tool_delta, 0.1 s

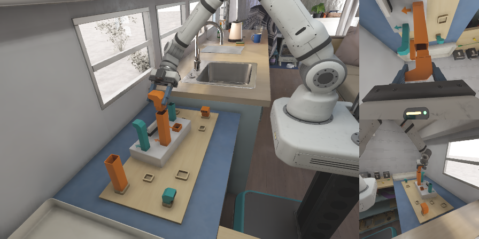R -110 339 662, -34 66 -67, 89 0 -45, 58. Camera 628, -3 55 84, 100 6 0

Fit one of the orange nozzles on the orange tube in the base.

R508499506500500500490
